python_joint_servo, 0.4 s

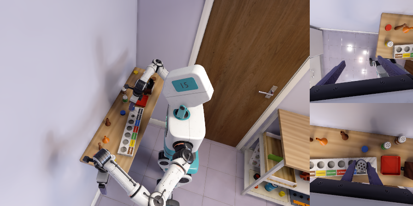R joints 99 53 -80 128 -90 100 88, 398 -213 148, 23 -6 -97, -25 -97 0, 41. L joints 117 62 -92 93 104 -111 33, 441 370 235, 0 0 -100, 0 -100 0, 128. Torso joints 386. Base. Camera 258 752 1335, -2 -65 -76, -99 -7 9
right.servo_j([1.721, 0.930, -1.404, 2.228, -1.568, 1.743, 1.538])
right.gripper.move(0.041)
left.servo_j([2.033, 1.082, -1.603, 1.616, 1.815, -1.933, 0.578])
left.gripper.move(0.128)
torso.move(0.386)
base.move(0.000, 0.000, 0.000)

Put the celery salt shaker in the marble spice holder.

right.servo_j([1.623, 0.764, -1.480, 2.237, -1.702, 1.682, 1.710])
right.gripper.move(0.033)
left.servo_j([2.034, 1.082, -1.603, 1.617, 1.816, -1.934, 0.579])
